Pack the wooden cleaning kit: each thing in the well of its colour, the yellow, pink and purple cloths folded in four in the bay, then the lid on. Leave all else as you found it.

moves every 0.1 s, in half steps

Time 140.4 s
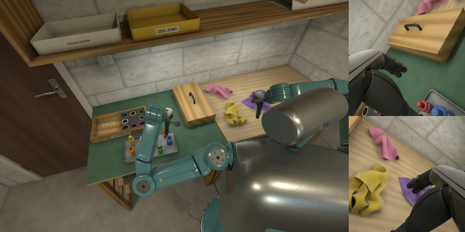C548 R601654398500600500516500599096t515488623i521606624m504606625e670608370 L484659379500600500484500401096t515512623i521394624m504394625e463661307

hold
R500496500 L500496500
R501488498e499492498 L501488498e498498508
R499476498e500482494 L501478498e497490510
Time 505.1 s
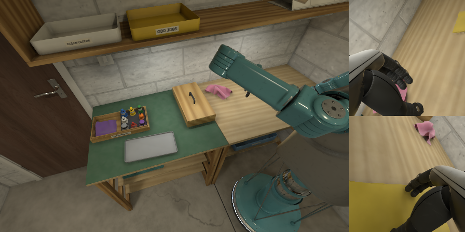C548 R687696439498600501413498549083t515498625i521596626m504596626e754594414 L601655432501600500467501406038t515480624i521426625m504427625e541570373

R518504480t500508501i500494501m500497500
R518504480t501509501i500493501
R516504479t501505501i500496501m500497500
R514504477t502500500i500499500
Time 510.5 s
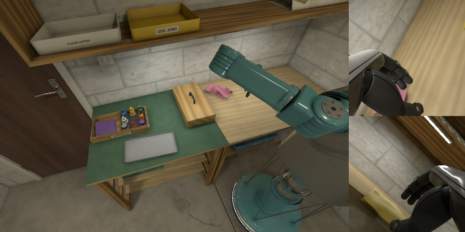C548 R702693400477560577483420557041t515519624i521575626m504575625e762634377 L601655432501600500467501406038t515480624i521426625m504427625e541570373

R503530488525502507500e472542459
R502530492525502507500e469540461
R501524496519500505500e475532469
R501516498512500503500e483520477
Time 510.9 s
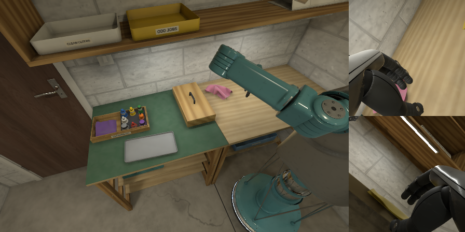C548 R702698398475545586488411544041t515519624i521575626m504575625e756642369 L601655432501600500467501406038t515480624i521426625m504427625e541570373

R500508500e491510487
R500504500502500501500
hold
R500500500
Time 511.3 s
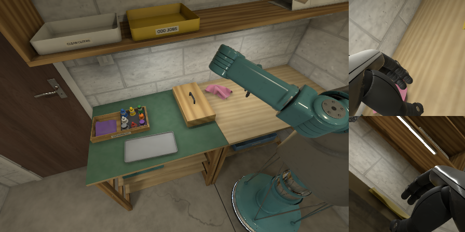C548 R702699398475543586488410542041t515519624i521575626m504575625e755644368 L601655432501600500467501406038t515480624i521426625m504427625e541570373

hold
hold
R499500504t500503500i500496500m500497500
R497500510i500497500m500499500e505498495
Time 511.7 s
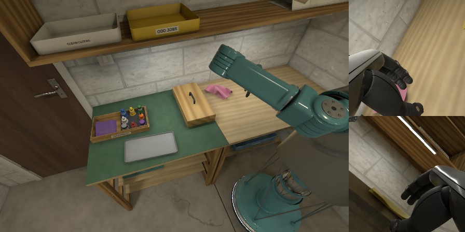C548 R702699399475544586488410542039t515520624i521573626m504574625e755644368 L601655432501600500467501406038t515480624i521426625m504427625e541570373

R498498516t501511498i500493498m500497499e506498493
R499498520501502498500t500503500i500498500m500497500e505498497
R496498522t500506499i500495499e502498501
R494498521502500501500t499497501i500501501m500499501e502498501
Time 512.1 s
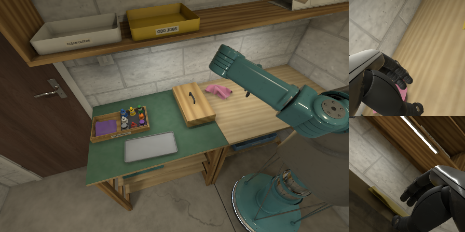C548 R701699403476544587488410542028t515526624i521568625m504571625e756643367 L601655432501600500467501406038t515480624i521426625m504427625e541570373

R496498522t500502500i500498500m500499500e502498499
R497498520t500499501m500497500e502498499
R498496514t500503500i500496500m500495500
R498494508t500506500i500494500m500493500
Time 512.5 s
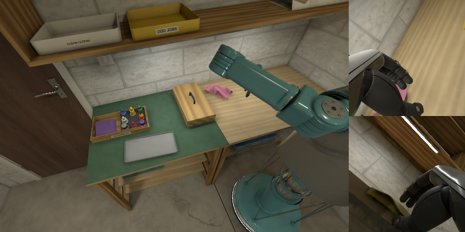C548 R701698407476543587488410541025t515527624i521566625m504567625e756643367 L601655432501600500467501406038t515480624i521426625m504427625e541570373

R499492504t500507500i500493500m500495500
R502494499t500506499i500497499m500498499
R503496497t501513496i500493497m500496498
Rt502521492i499488495m500492497
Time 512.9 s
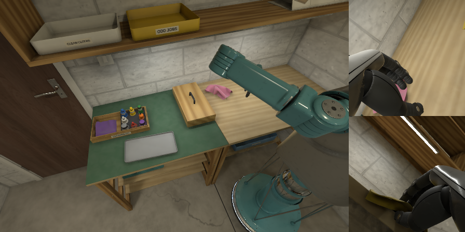C548 R701697407476543587488410541008t516537622i521559623m504562624e757642367 L601655432501600500467501406038t515480624i521426625m504427625e541570373

Rt502519493i499488496
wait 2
Rt501513495i500491497m500496499
Ri500490497
Rt501514495
Ri500489496m500495498
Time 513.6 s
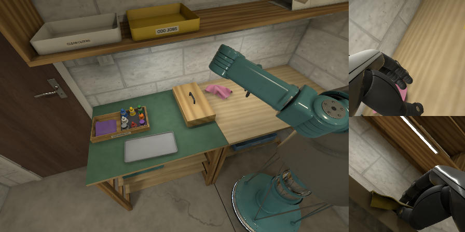C548 R701697407476543587488410541000t516542622i521557624m504558624e757642367 L601655432501600500467501406038t515480624i521426625m504427625e541570373

Rt501515494
Ri499488496m500494499
hold
Rt501515494m501494498
Rt502516493i499487495
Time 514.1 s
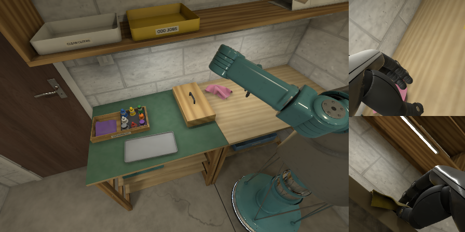C548 R701697407476543587488410541000t516542622i521556624m504556624e757642367 L601655432501600500467501406038t515480624i521426625m504427625e541570373

Rm501494497
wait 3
R500500500m500495498
R500498500t501509497i500493497m500498499
R501496498t500496501i500502500m500504501
R501494498502500501500t499492502i500504501m500505501
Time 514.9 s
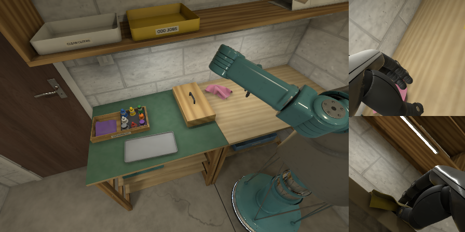C548 R701696406476543587488410541002t516541623i521557624m505558625e757642367 L601655432501600500467501406038t515480624i521426625m504427625e541570373

R499494496t499484502i500511501m499510501
R500496494t499482501i500513500m499512500
R503498490t500488501i500510500
R504498486t500495500i500505500m500505500
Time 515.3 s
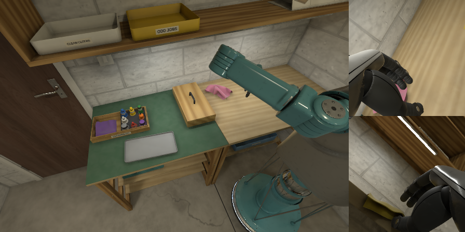C548 R701695405476542587488409540032t515523624i521570625m504570625e758641367 L601655432501600500467501406038t515480624i521426625m504427625e541570373

R504500485
R504502485t500499500i500501500m500501500
R504504486t500496500i500504500m500504500
R503508490
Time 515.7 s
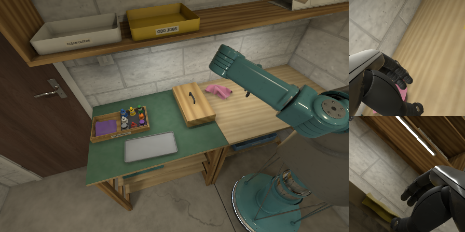C548 R702696402476542587488409540037t515521624i521573625m504573625e758642365 L601655432501600500467501406038t515480624i521426625m504427625e541570373

R502514494e496508484
R501516498e495508480
R501518498
R500518500
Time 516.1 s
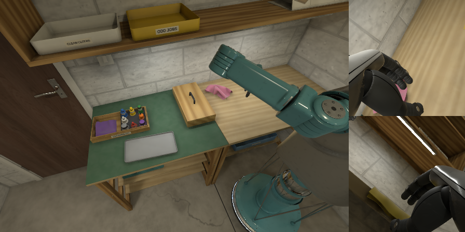C548 R702699401475542587488409540040t515519624i521574625m504575625e757643362 L601655432501600500467501406038t515480624i521426625m504427625e541570373

R500514500
R500508500
hold
hold
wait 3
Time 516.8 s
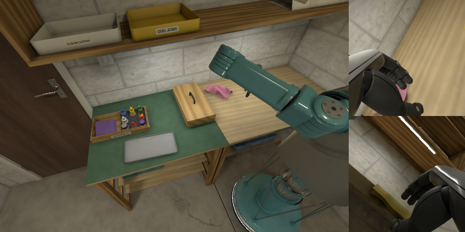C548 R702701401476542587488409540040t515519624i521574625m504575625e755644362 L601655432501600500467501406038t515480624i521426625m504427625e541570373

R498500506
R497500510
R496500515
R495502519
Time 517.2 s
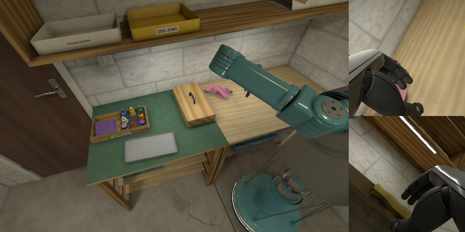C548 R702701403476542587488409540040t515519624i521574625m504575625e755644363 L601655432501600500467501406038t515480624i521426625m504427625e541570373

R494502521
R494500521t500502500i500498500m500498500
R496496515t500505500m500499500
R498492508t500503500m500498500
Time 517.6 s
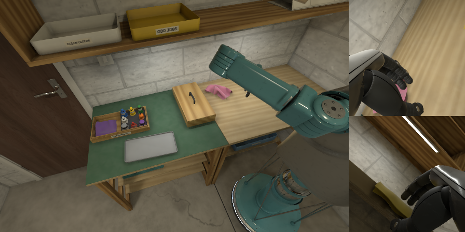C548 R701701407476542587488409540037t515521624i521573625m504573625e755644364 L601655432501600500467501406038t515480624i521426625m504427625e541570373

R501490502t500504500i500496500m500495500
R501488498t500503500i500498500m500498500
R502490494t501512498i500492499m500496499
R503490490t500503500i500497500m500496500
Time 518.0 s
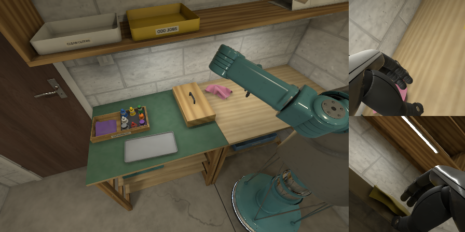C548 R701698407476542587488409541028t515527624i521569625m504570625e756643365 L601655432501600500467501406038t515480624i521426625m504427625e541570373

R503490490t500502500m500498500
R502492494t500506498i500496499m500496499
R499496502t500501500i500496500m500496500
R498500506t500503500i500498500m500499500
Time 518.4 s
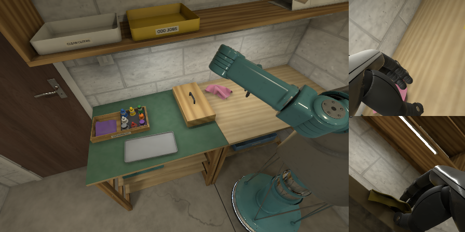C548 R701697406476542587488409541017t516533623i521564624m504565624e757642364 L601655432501600500467501406038t515480624i521426625m504427625e541570373

R498500506t501509498i500494499m500497499
R499500504t500498500i500501500m501500500
Rt500505499i500496499m500497500
Rt500509497i500493498m500495499
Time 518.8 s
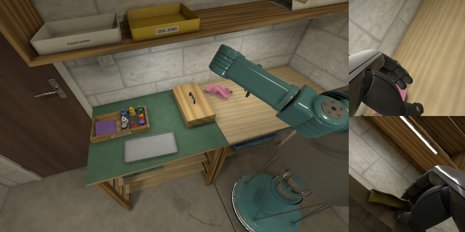C548 R701697407476542587488409540014t516534623i521562624m504564625e757642365 L601655432501600500467501406038t515480624i521426625m504427625e541570373

Rt501512496i500491497
Rt501509497i500494498m500496499
Rt500502500i500499500m500499500
Rt500499501i500501501m500501501
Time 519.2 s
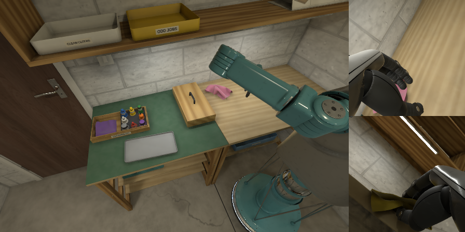C548 R701697407476542587488409541002t516540621i521556623m504559624e757642365 L601655432501600500467501406038t515480624i521426625m504427625e541570373

Rt500497501i500502501
Rt500498501i500501501m500500501
Rt500497501
Rt500497502i500501501m500500501
